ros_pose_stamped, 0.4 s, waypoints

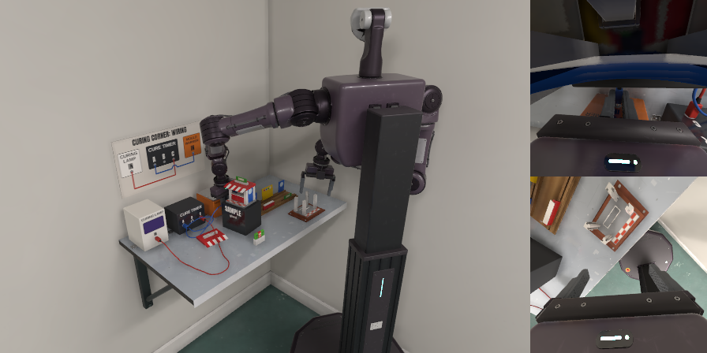R 268 84 151, 2 13 -99, -21 -97 -14, 110. L 424 450 48, 7 -10 -99, -54 83 -12, 12. Base. Camera -1025 612 828, 89 -21 -40, -24 -97 -1
right_pose: {position: {x: 0.2676, y: 0.0836, z: 0.1513}, orientation: {x: -0.992, y: 0.104, z: -0.005, w: 0.068}}
right_gripper: {position: 0.1100}
left_pose: {position: {x: 0.4242, y: 0.4499, z: 0.0478}, orientation: {x: -0.282, y: 0.958, z: -0.058, w: 0.020}}
left_gripper: {position: 0.0118}
base: {forward: 0.0000, left: 0.0000, turn_left: 0.000}

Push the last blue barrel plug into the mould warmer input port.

right_pose: {position: {x: 0.2677, y: 0.0838, z: 0.1512}, orientation: {x: -0.992, y: 0.104, z: -0.005, w: 0.068}}
left_pose: {position: {x: 0.4339, y: 0.4568, z: 0.0481}, orientation: {x: -0.283, y: 0.957, z: -0.057, w: 0.024}}
left_gripper: {position: 0.0000}
base: {forward: 0.0001, left: 0.0001, turn_left: 0.000}
